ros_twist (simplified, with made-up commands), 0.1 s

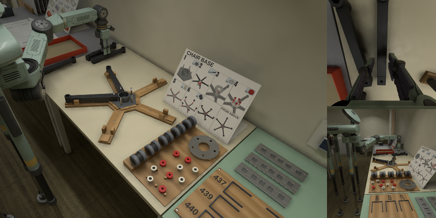R 796 315 64, 0 0 -100, -1 -100 0, 37. Base. Camera 40 -957 828, 55 51 -66, 72 -70 6

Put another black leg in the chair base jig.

twist: {linear: {x: -0.004, y: 0.001, z: -0.103}, angular: {x: 0.00, y: 0.00, z: 0.00}}
gripper: {position: 0.037}
cmd_vel: {linear: {x: 0.000, y: 0.000}, angular: {z: 0.00}}
